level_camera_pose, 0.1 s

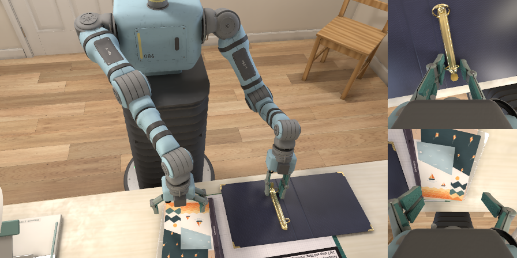R -27 829 427, 0 100 0, -99 0 -15, 120. L 288 895 531, -2 94 -34, -100 0 5, 34. Camera 928, 2 75 67, 100 -2 0
R493707357500600500401500485120 L572724383498594466400500505034

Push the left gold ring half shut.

L572724385498594466400500505028
